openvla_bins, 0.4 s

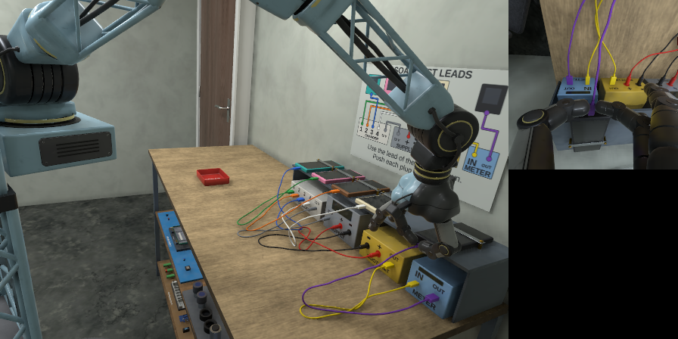R 349 160 681, 13 84 52, -42 -43 80, 8, tips 0 -18 158, 30 96 176, 0 13 162, -30 95 176. Base. Camera 489, 7 -95 -32

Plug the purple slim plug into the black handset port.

125 132 128 134 129 123 39 128 124 128 128 146 116 128 134 127 128 144 118 128 128 128
